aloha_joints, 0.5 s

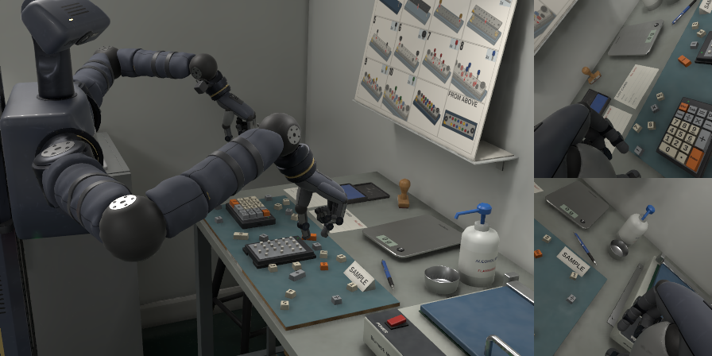R joints 105 75 -89 110 87 -74 24, 506 -344 222, -9 -1 -100, 97 21 -9, 12, tips 15 28 124, 15 66 126, 6 43 74, -10 40 66, -21 39 60. L joints 116 76 -108 120 85 -61 24, 485 293 185, -4 2 -100, -92 38 5, 11, tips 16 -28 125, 15 -65 125, 6 -43 74, -10 -40 66, -21 -39 60. Torso joints 576. Base. Camera 143 -1485 793, 21 91 -36, 97 -23 1
[2.018, 1.318, -1.879, 2.086, 1.492, -1.071, 0.417, 0.11, 0.016, -0.028, 0.125, 0.015, -0.065, 0.125, 0.006, -0.043, 0.074, -0.010, -0.040, 0.066, -0.021, -0.039, 0.060, 1.836, 1.314, -1.560, 1.924, 1.511, -1.286, 0.422, 0.12, 0.015, 0.028, 0.124, 0.015, 0.066, 0.126, 0.006, 0.043, 0.074, -0.010, 0.040, 0.066, -0.021, 0.039, 0.060, 0.576, 0.000, 0.000, 0.000]

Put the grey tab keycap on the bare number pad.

[1.735, 1.471, -2.031, 2.091, 1.853, -0.623, -0.620, 0.12, 0.015, -0.028, 0.125, 0.015, -0.065, 0.125, 0.006, -0.043, 0.075, -0.010, -0.040, 0.066, -0.021, -0.039, 0.060, 1.834, 1.315, -1.561, 1.926, 1.508, -1.283, 0.422, 0.11, 0.015, 0.028, 0.124, 0.014, 0.065, 0.126, 0.006, 0.043, 0.075, -0.010, 0.040, 0.067, -0.021, 0.039, 0.060, 0.577, 0.000, 0.000, 0.000]
